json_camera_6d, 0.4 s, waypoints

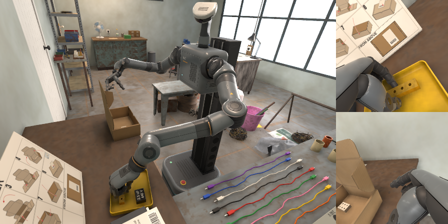R -367 -154 1175, 38 89 -24, -85 23 -48, 69, tips 16 -13 122, 29 101 125, 6 43 75, -13 40 67. L -176 301 655, -6 87 50, 90 -17 39, 8, tips 17 -29 124, 25 -64 125, 6 -44 75, -13 -40 67. Base. Camera 614, 4 -87 -49
{"right": {"position": [-0.367, -0.154, 1.175], "rotation": [0.371, -0.382, -0.847, -0.848, 0.233, -0.476], "gripper": 0.069, "thumb": [0.016, -0.013, 0.122], "index": [0.029, 0.101, 0.125], "middle": [0.006, 0.043, 0.075], "ring": [-0.013, 0.040, 0.067]}, "left": {"position": [-0.176, 0.301, 0.655], "rotation": [-0.424, -0.470, 0.775, 0.904, -0.167, 0.393], "gripper": 0.008, "thumb": [0.017, -0.029, 0.124], "index": [0.025, -0.064, 0.125], "middle": [0.006, -0.044, 0.075], "ring": [-0.013, -0.040, 0.067]}, "base": [0.000, 0.000, 0.000]}

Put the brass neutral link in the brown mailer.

{"right": {"position": [-0.367, -0.153, 1.174], "rotation": [0.370, -0.381, -0.847, -0.848, 0.235, -0.475], "gripper": 0.069, "thumb": [0.017, -0.013, 0.122], "index": [0.029, 0.105, 0.123], "middle": [0.006, 0.043, 0.075], "ring": [-0.013, 0.040, 0.067]}, "left": {"position": [-0.176, 0.303, 0.656], "rotation": [-0.424, -0.469, 0.774, 0.904, -0.166, 0.395], "gripper": 0.002, "thumb": [0.017, -0.034, 0.123], "index": [0.025, -0.064, 0.125], "middle": [0.006, -0.044, 0.075], "ring": [-0.013, -0.040, 0.067]}, "base": [0.000, 0.000, 0.000]}
